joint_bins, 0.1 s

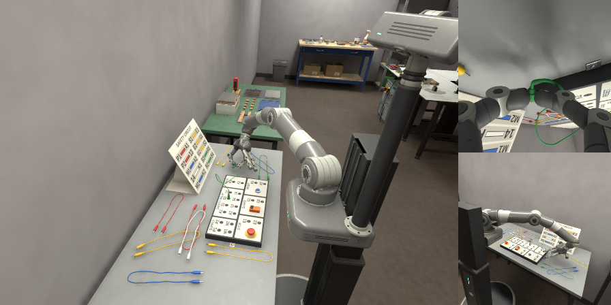R joints 68 77 5 46 -126 -103 -6, 427 -513 911, 23 58 -79, -84 52 14, 4, tips 0 -18 158, 30 126 155, 0 10 161, -30 126 155. Torso joints 875. Base. Camera 303 886 1844, 10 -85 -51, -99 -13 2

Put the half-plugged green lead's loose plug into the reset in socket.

127 117 127 144 121 146 128 0 128 128 128 128 128 128 128 128 128 128 128 128 128 128 128 128
